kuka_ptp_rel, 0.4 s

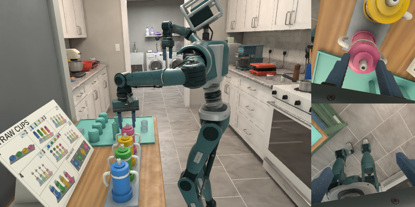R joints 127 46 -91 121 -55 98 -103, 316 -156 371, 0 0 -100, 0 -100 0, 110. L joints 91 108 -97 114 -93 84 129, 269 517 143, 0 0 -100, 84 54 0, 46. Torso joints 471. Base. Camera -205 1281 522, 38 -87 -30, -92 -39 -3

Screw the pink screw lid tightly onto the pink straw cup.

L: PTP_REL {A1 1.47, A2 -0.12, A3 -1.50, A4 0.26, A5 -1.02, A6 0.11, A7 24.64}
